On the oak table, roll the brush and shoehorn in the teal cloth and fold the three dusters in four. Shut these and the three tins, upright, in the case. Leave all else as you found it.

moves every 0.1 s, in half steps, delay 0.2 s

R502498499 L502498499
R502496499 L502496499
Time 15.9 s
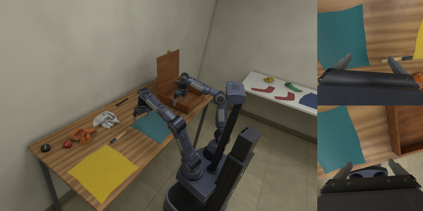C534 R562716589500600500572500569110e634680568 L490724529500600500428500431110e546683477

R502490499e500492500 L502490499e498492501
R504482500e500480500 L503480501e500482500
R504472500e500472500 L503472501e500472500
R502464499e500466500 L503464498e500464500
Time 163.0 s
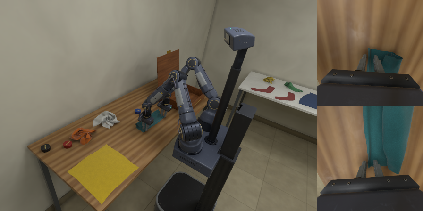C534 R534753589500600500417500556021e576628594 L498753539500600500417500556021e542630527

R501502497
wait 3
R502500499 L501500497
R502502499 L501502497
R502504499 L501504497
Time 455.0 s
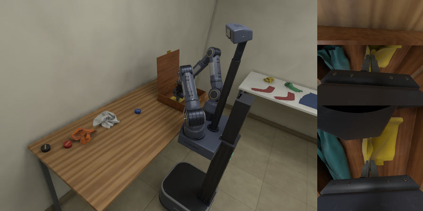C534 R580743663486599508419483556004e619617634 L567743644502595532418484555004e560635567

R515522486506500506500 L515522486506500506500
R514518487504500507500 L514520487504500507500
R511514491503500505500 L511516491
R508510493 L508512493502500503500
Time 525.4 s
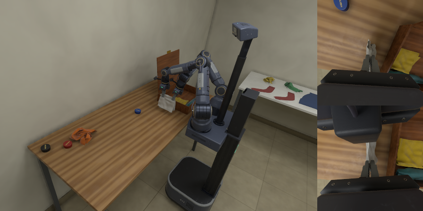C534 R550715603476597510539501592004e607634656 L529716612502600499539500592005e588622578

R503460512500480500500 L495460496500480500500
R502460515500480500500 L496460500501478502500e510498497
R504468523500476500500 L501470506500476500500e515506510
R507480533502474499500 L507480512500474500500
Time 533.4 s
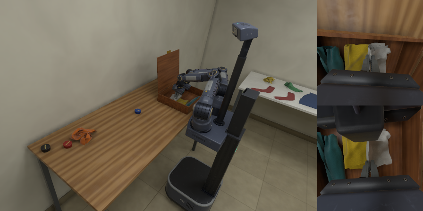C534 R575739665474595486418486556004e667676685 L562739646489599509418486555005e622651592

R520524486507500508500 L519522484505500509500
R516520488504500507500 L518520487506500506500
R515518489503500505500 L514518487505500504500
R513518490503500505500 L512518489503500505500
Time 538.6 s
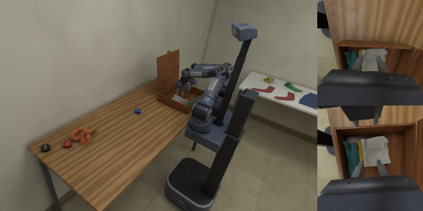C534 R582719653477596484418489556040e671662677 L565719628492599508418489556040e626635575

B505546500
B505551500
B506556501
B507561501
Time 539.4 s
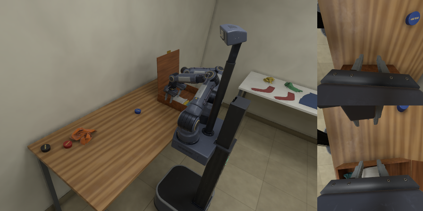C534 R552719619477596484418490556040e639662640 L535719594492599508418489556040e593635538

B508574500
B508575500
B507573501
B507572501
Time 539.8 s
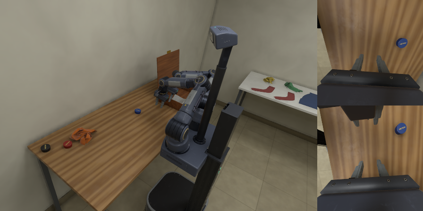C534 R531719595477596484418490556040e618662616 L515719570492599508418489556040e573635514

B508570500
B508569500
B507567500
B507565500
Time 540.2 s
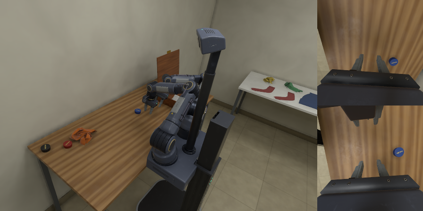C534 R514718574477596484418489556040e603662598 L497719549492599508417489555040e558635496

B506559501
B506556501
B505551500
B505545500
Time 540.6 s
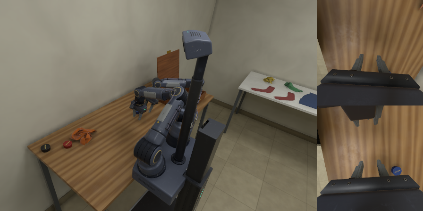C534 R495719553477596484417489555040e585662577 L479719529492599508417489555040e540635476

B504539500
B504533500
B503526500
B502520500
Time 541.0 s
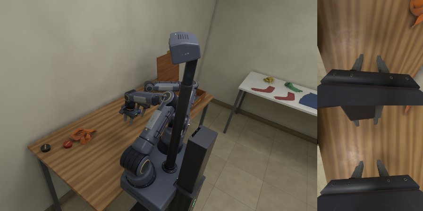C534 R481719537477596484417490555040e570662560 L465719512492599508417489555040e525635458

B501513500
hold
hold
hold
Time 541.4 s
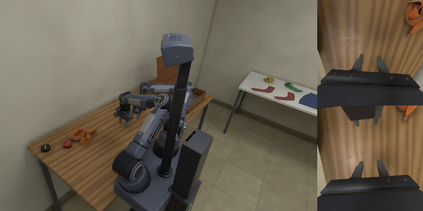C534 R476718531477596484417490555040e566662555 L460719506492599508417489555040e521635454

hold
hold
hold
hold
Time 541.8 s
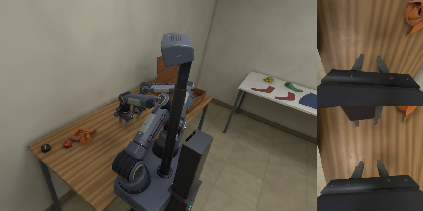C534 R476719531477596484417489555040e566662555 L460719506492599508417489555040e521635453

R488498495503500501505 L480498486501500502505
R471496494506500499500 L458496471
R455496489508502498500 L434496458501500502500
R445496488511502498500 L417496449502500503500
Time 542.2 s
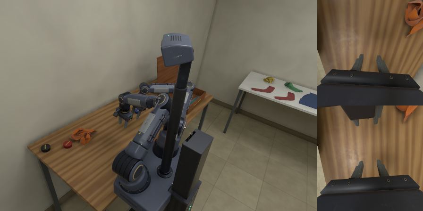C534 R475719531477596485417489555040e565662556 L458719506492599508417489555040e520634454

R442494488511502498500 L413494446502500503500
R439494487511502498500e424490505 L411492443502500503500
R440494489511502498500e425494502 L411494443500500504500
R440494489512502497500e426494499 L410494444501500506500
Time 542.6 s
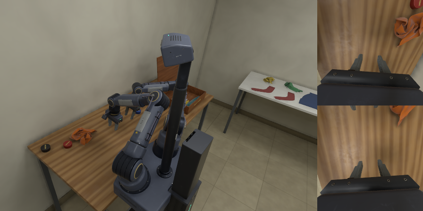C534 R464718529479597492418487556045e551658557 L442718496490599509418487555045e511630455

R440494489512502497500 L410494444
R439496487511500498500 L411494443502498503500
R442496488512500500500 L412494445503498505500
R442494488512502500500 L412494445501500506500
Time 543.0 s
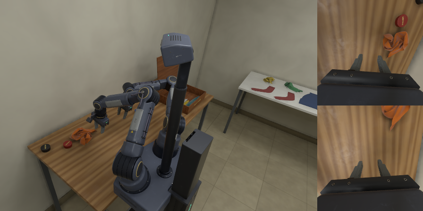C534 R451717528481598500418484556045e535656557 L423717485487599510418484555045e498626456

R445494488511502498500 L419494448
R450494490511502498500 L427496454502500503500
R463496492e455506487 L445496465502500503500
R475496493504500500500 L461496472
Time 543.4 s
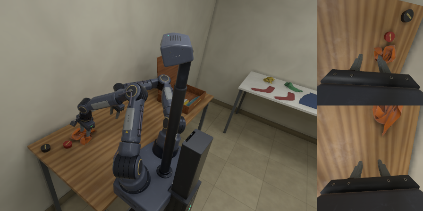C534 R439716526482598508419481555045e520655554 L404717474485598511418481555045e483624455

R489498497 L482498485
L494498494
R501498497
hold
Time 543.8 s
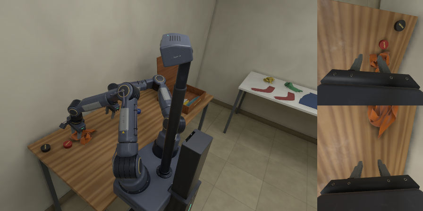C534 R433716525483598511419479554045e513655552 L395716469483598512419480555045e475624454

L502498499499500503481
L509498504497506506500
L518500511493512508500
L523500516489520513500
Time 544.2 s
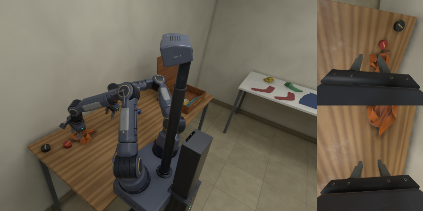C534 R432716525483598511419479554045e513655552 L395716469482598511419479555045e475624454

L525500520485524518500
L526502522483526519500
L524504518483526519500
L522506517483528519500
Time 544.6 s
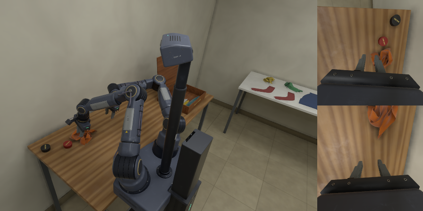C534 R433716525483598511419479554045e513655552 L400716473473596506431476569026e484626456

L519506517483528519500
L516506516485526518500
L515508514485526518500
L514510513483528519500
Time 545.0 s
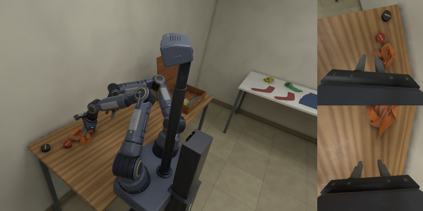C534 R433716525483598511419479554045e513655552 L404718477460592501450477583026e495630459

L513512514483528519500
L511512512483526519500
L509514508483526519500
L508516509484528521500
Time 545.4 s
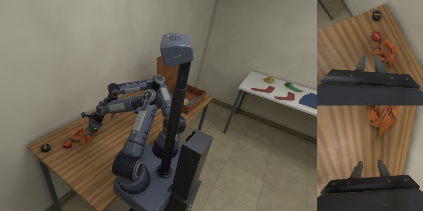C534 R433716525483598511419479554045e513655552 L407720480448586500471483594026e504635461

L505516509485526518500
L504518507485526518500
L504520507483528519500
L503522505483528519500
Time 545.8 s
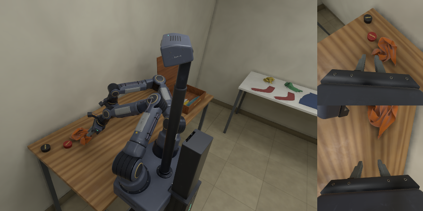C534 R433716525483598511419479554045e513655552 L408724483437577501492492599026e511640462

L503522505485526518500
L502524503485526518500
L501526502486528520497
L499528503484528521500
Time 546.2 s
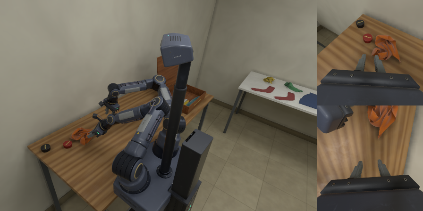C534 R433716525483598511419479554045e513655552 L409730485426567507514505599026e516648464

L495530503487524517500
L482544508492514509500
L468556512
L464556514
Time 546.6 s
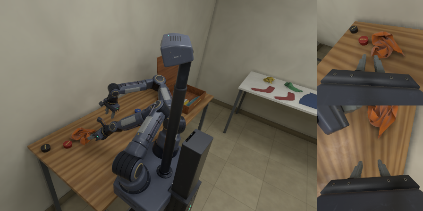C534 R433716525483598511419479554045e513655552 L408735486421559514529517594023e517653466

L472542512
L484522505
L496506500
hold
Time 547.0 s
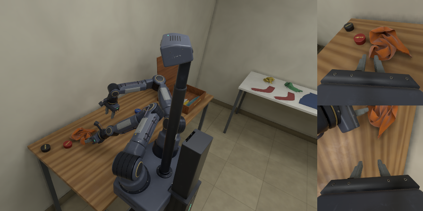C534 R433716525483598511419479554045e513655552 L401746489420559514529517594023e510662472

hold
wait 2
L493504500500502504500
L485508502502502508500
L480510502502502508500
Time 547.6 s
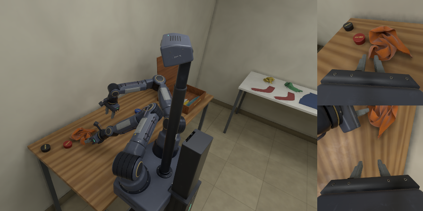C534 R433716525483598511419479554045e513655552 L401746489421559514529517594023e509663473

L482510501502502508500
L485510502
L488508500
L488506500
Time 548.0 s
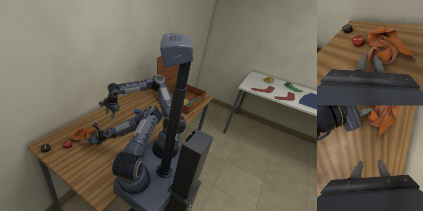C534 R433716525483598511419479554045e513655552 L397749490417554516530518594023e507670475

L488508500
L487508501
L488506500
L493502500
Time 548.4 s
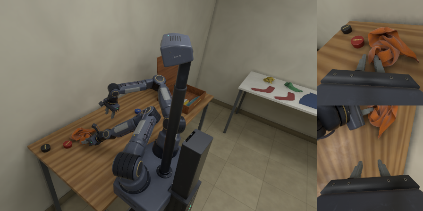C534 R433716525483598511419479554045e513655552 L395751491417554516530518594023e505671475

hold
hold
L501498497500500500489
hold
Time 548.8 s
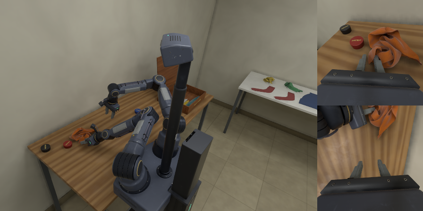C534 R433716525483598511419479554045e513655552 L393752491417554516530518594023e503672476

hold
hold
L501498497500500500488
hold
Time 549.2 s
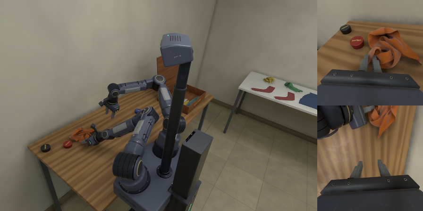C534 R433716525483598511419479554045e513655552 L393752491417554516530518594012e503672476

hold
L501500497
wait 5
L501498497
hold
hold
L504476495503500501500
L506452494502502499500
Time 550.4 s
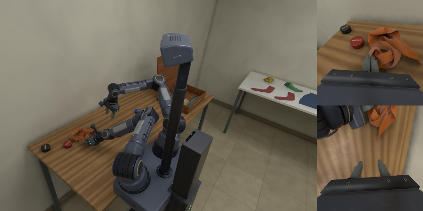C534 R433716525483598511419479554045e513655552 L393752491417554516530518594002e503672476

L507436496495508491500
L504434495487514482500
L501434495484518477500
L500436496483520475500
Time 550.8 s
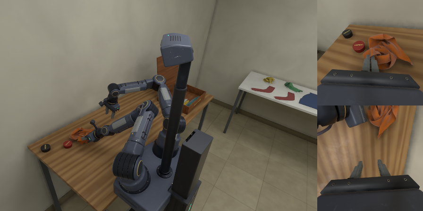C534 R433716525483598511419479554045e513655552 L394742491420557518534519592002e501660474

L497442495483522475500
L494452494486520476500e432414438
L492462493487518478500e446442451
L490470494488516479500e456464463
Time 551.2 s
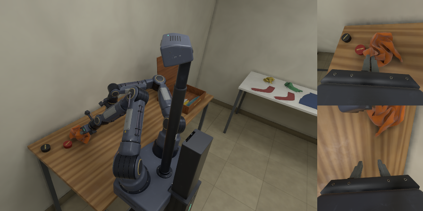C534 R433716525483598511419479554045e513655552 L394729490435573520551522583002e486633462

L492482493489514485500e466482478
L493490495493510488500e477492488
L496496498e486498496
L499498498499502498500
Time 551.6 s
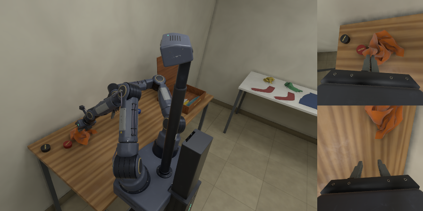C534 R433716525483598511419479554045e513655552 L392724489448583520563521575002e476623453

hold
L501498497
hold
R502498496 L501496497499502498500
R508498498497500502500 L504482500492508498500
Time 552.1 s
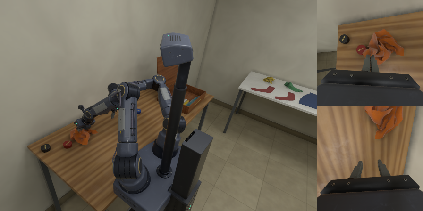C534 R433716525483598511419479554045e513655552 L391724489449584520564521574002e475623453

R512498497491500505500 L508464502485516495500e519498501
R515498498487500505500 L511456503482520492500e523500503
R516498500487500505497 L511456503482522492500e520500502
R515498498487500505500 L510458501482520492500e516502504
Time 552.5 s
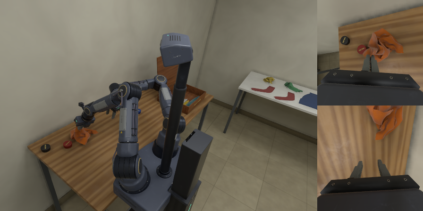C534 R434716525480598507419480555045e516655553 L392719490453587518570524567002e477622453

R517498497487500505500 L510456501482520492500e515506505
R516500495487500505500 L510456501480522493500e514508508
R517500497487498505500 L510456501480522493500e510508510
R515498498487498505500 L509456499482520492500e507510512
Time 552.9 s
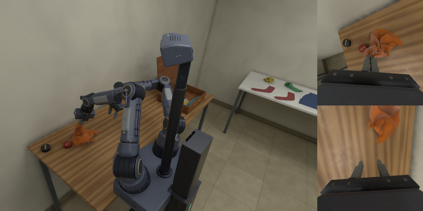C534 R438716525477597497420482557042e523658556 L394710491460591512581528552002e481622453

R515498498486500504500 L509456499482520492500e504512511
R514498496486500504500 L509458499482520492500e503514512
R516498495487500505497 L509456499482520492500e503514512
R514500492487498505500 L510458494484520493500e503510510
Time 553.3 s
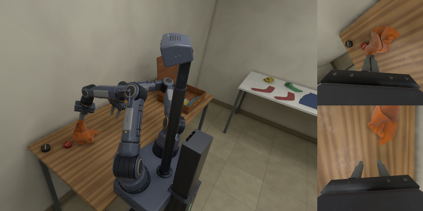C534 R441716525473596487420485558042e529661558 L396701491466594504589530534002e484624455

R510502490485498506497 L514460487485520495500e507506505
R506502487486500508500 L515460482487522494500e508504502
R509500488486500508500 L515460482487522494500e507504505
R511500487487498505500 L513462483487520494500e506506506
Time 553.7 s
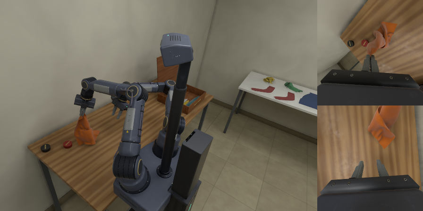C534 R443716524469592477420488559039e535666560 L399692490471596498594529517002e485626457

R509500488485498506500 L514462485487520494500e503506505
R507502489485498506500 L514462485487522494500
R509502488486500508500 L515460482485520495500e500500500
R508500486486500508500 L515458482485520495500e502504503
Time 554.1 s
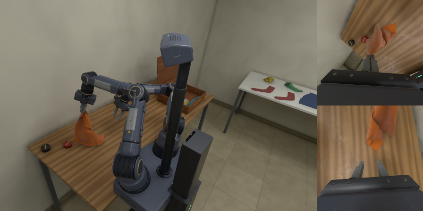C534 R445717522465588468420490560039e540671561 L402684487475596493597525499002e487627457

R508500486485498506500 L515460482487522494500e499502503
R509500488485498506500 L515460482486522492500e498500501
R509500488488500507500 L513462483487520494500e498504504
R506500487489502509500 L514466480487518494500
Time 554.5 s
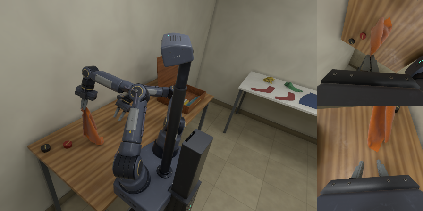C534 R447717519461582458420492560039e545677562 L405675484477596487596520481002e488626457

R504500486487502510500 L513470479490518494500
R504500486488502511500 L512470477490516494500
R504500486488504511500 L514470476490516494500
R504500486488504511500 L515470478490516494500
